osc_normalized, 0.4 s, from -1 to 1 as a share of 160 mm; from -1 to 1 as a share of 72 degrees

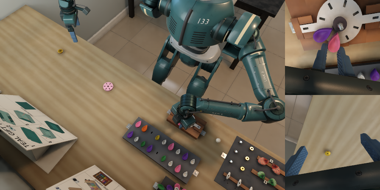R 360 -481 216, 1 0 -100, 76 65 1, 110. L 405 185 50, 0 0 -100, 37 93 0, 21. Base. Camera 806 255 962, -40 -29 -87, -59 81 1

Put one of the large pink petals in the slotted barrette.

[0.000, 0.000, 0.000, 0.000, 0.000, 0.000, -1.00, 0.000, -0.002, -0.018, 0.000, 0.000, 0.000, 0.34, 0.000, 0.000, 0.000]
